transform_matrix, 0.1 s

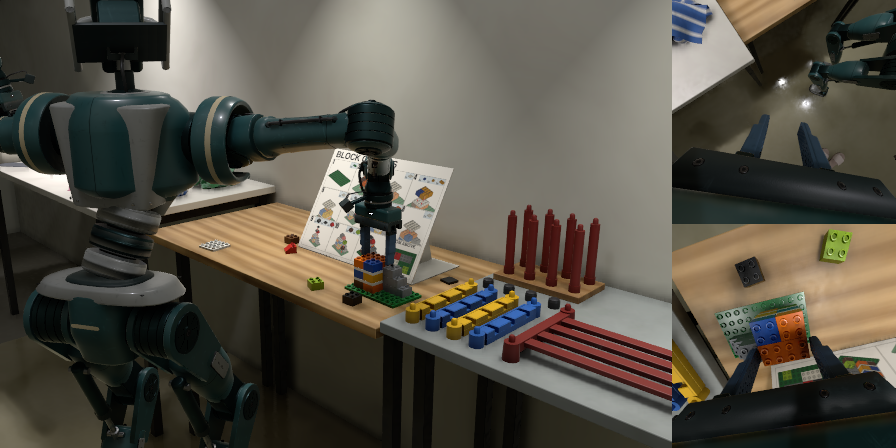R 256 -486 82, 0 0 -100, 54 84 0, 69. L 285 501 322, 9 -33 -94, -97 -24 -1, 40. Base. Camera -1185 -809 584, 92 27 -28, 28 -96 -1
right matrix: -0.844 0.537 -0.001 0.256 0.537 0.844 0.001 -0.486 0.001 0.000 -1.000 0.082; gripper: 0.069
left matrix: 0.226 -0.970 0.089 0.285 -0.912 -0.243 -0.331 0.501 0.343 -0.006 -0.939 0.322; gripper: 0.040
base: 0.000 0.000 0.000

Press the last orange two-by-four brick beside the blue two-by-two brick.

right matrix: -0.844 0.537 -0.001 0.256 0.537 0.844 0.005 -0.486 0.004 0.003 -1.000 0.082; gripper: 0.074
